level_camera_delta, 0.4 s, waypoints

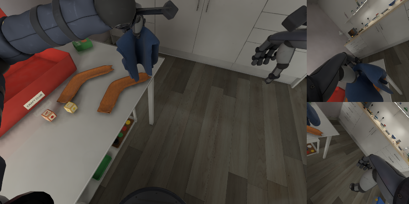R 308 269 326, 0 100 0, 1 0 100, 60, tips 15 9 125, 21 84 125, 4 84 125, -13 84 122, -28 87 109. L -52 244 468, 0 93 37, -1 37 -93, 0, tips 18 -46 121, 31 -58 125, 3 -60 126, -13 -53 122, -27 -54 109. Base. Head 6 52. Camera 532, 0 79 61, 100 0 0

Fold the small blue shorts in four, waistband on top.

R500500500500499500499t500500500i500500500m500500500r500500500l500499500 L500500500499499500500t503468480i489521490m501513494r500500500l500500500 B500500392 E500499
